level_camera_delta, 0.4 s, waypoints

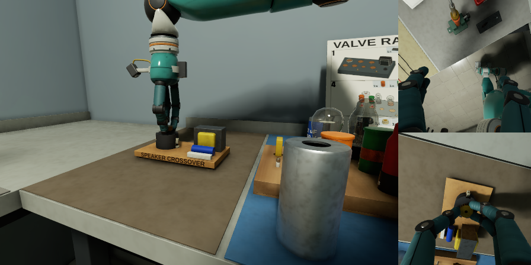R -73 74 429, -1 100 0, 13 0 99, 15, tips 0 -15 145, 12 16 146, -12 16 146. L -440 -153 -89, 0 100 0, 82 0 57, 126, tips 0 75 145, 12 -74 147, -12 -74 147. Base. Head -34 12. Camera 141, 0 21 98, 100 0 0

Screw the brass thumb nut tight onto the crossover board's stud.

R497501501499608501485t500514494i500489496m500488496 L500501500500500500500 B500500500
